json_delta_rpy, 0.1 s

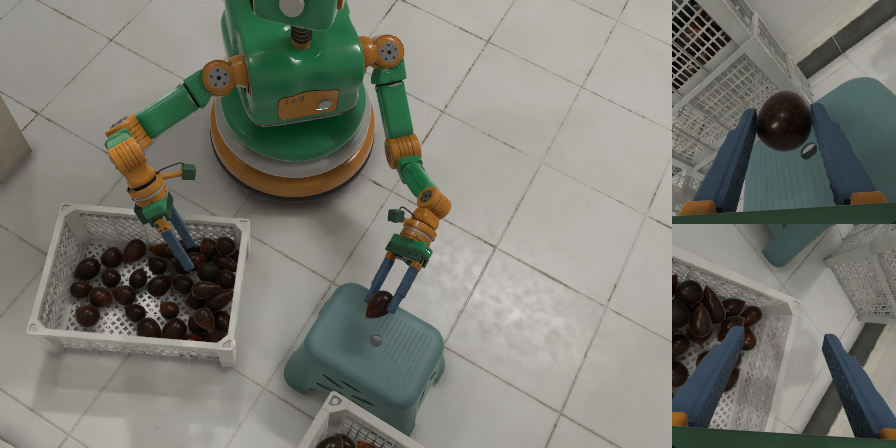R 420 -310 317, 54 29 -79, 84 -11 54, 70. L 597 34 297, 71 -67 -22, -66 -53 -53, 47. Camera 1028 -263 1596, -42 17 -89, 25 97 7

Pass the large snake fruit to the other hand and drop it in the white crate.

{"right": {"position": {"x": -2.1, "y": 9.9, "z": 2.3}, "rotation": {"roll": -3.8, "pitch": -2.3, "yaw": 7.5}}, "left": {"position": {"x": -10.2, "y": -5.6, "z": 3.5}, "rotation": {"roll": 2.8, "pitch": -3.7, "yaw": -4.0}, "grip": 0.56}}
